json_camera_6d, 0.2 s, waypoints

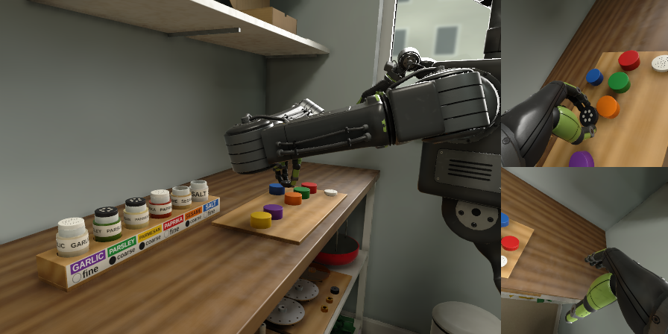R 425 -171 1237, -1 98 21, -70 -16 69, 96, tips 15 -12 123, 21 106 124, 4 106 125, -13 107 122, -28 104 102. L 108 39 1020, -2 98 21, 44 20 -88, 34, tips 15 -21 124, 24 -70 125, 6 -70 125, -10 -41 58, -21 -40 52. Base. Camera 333, 2 -98 -21
{"right": {"position": [0.425, -0.171, 1.237], "rotation": [-0.710, 0.137, -0.691, -0.704, -0.156, 0.693], "gripper": 0.096, "thumb": [0.015, -0.012, 0.123], "index": [0.021, 0.106, 0.124], "middle": [0.004, 0.106, 0.125], "ring": [-0.013, 0.107, 0.122], "little": [-0.028, 0.104, 0.102]}, "left": {"position": [0.108, 0.039, 1.020], "rotation": [0.897, -0.073, 0.436, 0.441, 0.196, -0.876], "gripper": 0.034, "thumb": [0.015, -0.021, 0.124], "index": [0.024, -0.070, 0.125], "middle": [0.006, -0.070, 0.125], "ring": [-0.010, -0.041, 0.058], "little": [-0.021, -0.040, 0.052]}, "base": [0.000, 0.000, 0.000]}

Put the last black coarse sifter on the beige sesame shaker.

{"right": {"position": [0.425, -0.171, 1.237], "rotation": [-0.711, 0.130, -0.691, -0.703, -0.158, 0.693], "gripper": 0.096, "thumb": [0.015, -0.012, 0.123], "index": [0.021, 0.106, 0.124], "middle": [0.004, 0.106, 0.125], "ring": [-0.013, 0.107, 0.122], "little": [-0.028, 0.104, 0.102]}, "left": {"position": [0.021, 0.030, 0.976], "rotation": [0.913, -0.067, 0.403, 0.408, 0.194, -0.892], "gripper": 0.020, "thumb": [0.016, -0.037, 0.121], "index": [0.023, -0.062, 0.123], "middle": [0.006, -0.061, 0.122], "ring": [-0.010, -0.041, 0.057], "little": [-0.021, -0.041, 0.052]}, "base": [0.000, 0.000, 0.000]}
